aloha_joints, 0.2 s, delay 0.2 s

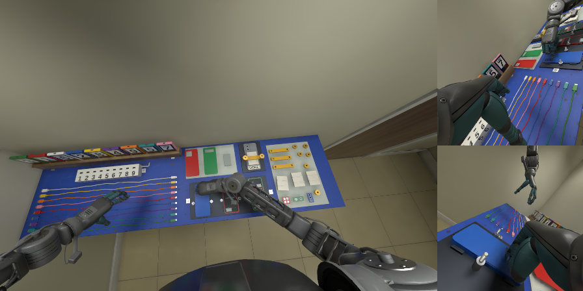R joints -5 20 -44 101 59 -47 -65, 278 68 21, 2 33 -95, 4 94 33, 0, tips 22 44 80, 17 49 125, 6 44 74, -10 40 66. L joints 30 114 -87 130 -7 4 69, 254 414 155, 0 0 -100, -82 57 0, 96, tips 15 12 123, 21 -106 124, 4 -106 125, -13 -107 122. Torso joints 539. Base. Head -9 69. Camera 216 -9 819, 36 -5 -93, -15 -99 0
[0.521, 1.981, -1.520, 2.272, -0.116, 0.061, 1.209, 1.00, 0.015, 0.012, 0.123, 0.021, -0.106, 0.124, 0.004, -0.106, 0.125, -0.013, -0.107, 0.122, -0.081, 0.342, -0.772, 1.757, 1.037, -0.826, -1.127, 0.00, 0.022, 0.044, 0.080, 0.017, 0.049, 0.125, 0.006, 0.044, 0.074, -0.010, 0.040, 0.066, 0.539, 0.000, 0.000, 0.000, -0.151, 1.199]

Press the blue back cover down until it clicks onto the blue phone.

[0.523, 1.988, -1.525, 2.275, -0.117, 0.065, 1.208, 1.00, 0.015, 0.012, 0.123, 0.021, -0.106, 0.124, 0.004, -0.106, 0.125, -0.013, -0.107, 0.122, -0.085, 0.335, -0.784, 1.711, 1.044, -0.808, -1.158, 0.00, 0.022, 0.045, 0.081, 0.017, 0.050, 0.125, 0.006, 0.044, 0.075, -0.010, 0.040, 0.067, 0.537, 0.000, 0.000, 0.000, -0.153, 1.199]
